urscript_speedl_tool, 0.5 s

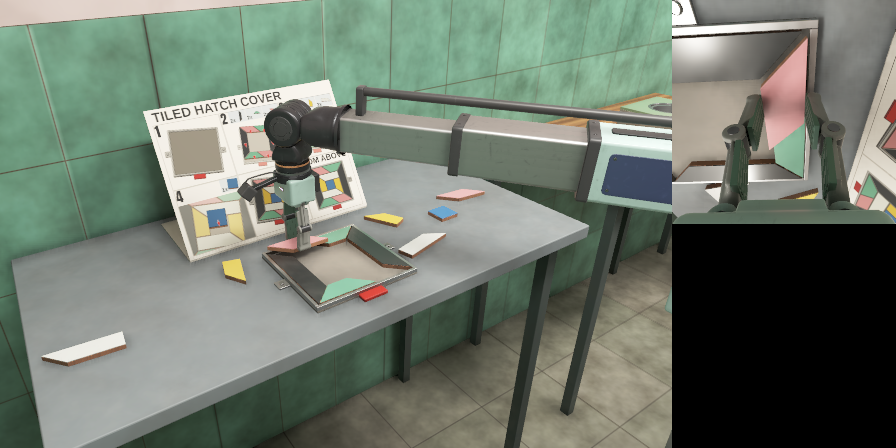R -88 505 904, 0 100 0, -53 0 85, 37. Base. Camera 1384, -1 47 88, 100 3 0

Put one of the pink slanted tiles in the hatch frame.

speedl(in_tool([-0.003, 0.003, 0.015, 0.00, 0.00, -0.02]), a=5)
rq_move(167)
set_base([0.000, 0.000, 0.000])
